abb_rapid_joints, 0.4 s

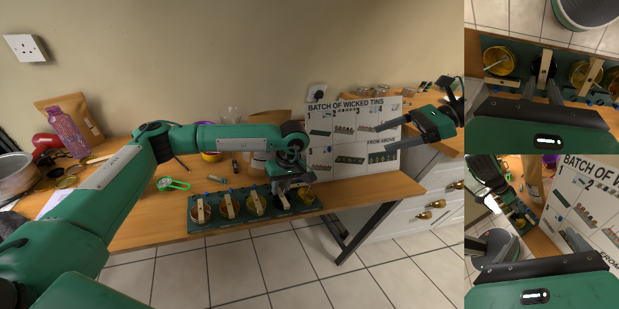R joints -61 135 54 72 164 -69 98, 697 -265 233, 3 77 -64, 100 -4 0, 100. L joints 85 18 -85 95 -95 94 -74, 562 -3 56, -1 0 -100, -49 87 0, 26. Torso joints 464. Base. Head 18 38. Camera 138 25 517, 75 24 -62, 31 -95 0
T_ROB_R: MoveAbsJ [-60.8,134.6,53.5,72.0,163.8,-69.4,98.3], vmax, fine, tool0;
T_ROB_R: g_MoveTo 100.0;
T_ROB_L: MoveAbsJ [84.8,17.7,-84.6,94.9,-94.5,94.3,-73.5], vmax, fine, tool0;
T_ROB_L: g_MoveTo 25.8;
Set_torso [463.9];
Set_base [0.0,0.0,0.0];
Set_head [17.9,37.9];

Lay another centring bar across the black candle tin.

T_ROB_L: MoveAbsJ [85.3,17.7,-84.3,95.0,-94.1,94.7,-73.5], vmax, fine, tool0;
T_ROB_L: g_MoveTo 29.7;
Set_head [17.8,38.0];
